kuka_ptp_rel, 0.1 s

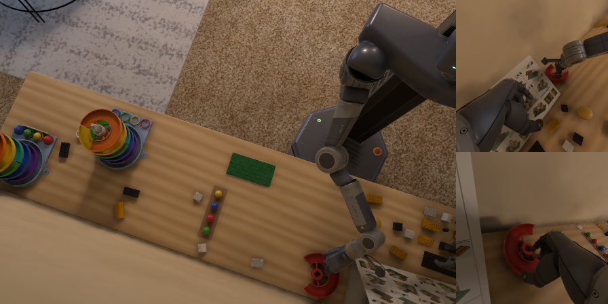R joints -21 60 -55 38 6 -73 96, 635 90 796, 14 16 -98, 84 -55 3, 31, tips 15 15 125, 15 79 126, 6 44 74, -10 40 66, -21 40 59. L joints 69 46 -35 108 68 -103 -4, 432 328 999, 2 -27 -96, -97 24 -9, 31, tips 15 -15 125, 14 -79 125, 6 -44 74, -10 -40 66, -21 -39 60. Torso joints 547. Base. Camera 720 -323 2250, -18 -11 -98, -50 87 0

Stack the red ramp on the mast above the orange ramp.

R: PTP_REL {A1 -1.32, A2 -0.01, A3 0.21, A4 -2.93, A5 -0.15, A6 1.93, A7 0.82}
R: GRIP(31.3)
L: PTP_REL {A1 -0.02, A2 0.01, A3 -0.01, A4 0.07, A5 -0.01, A6 -0.01, A7 0.07}
L: GRIP(31.6)
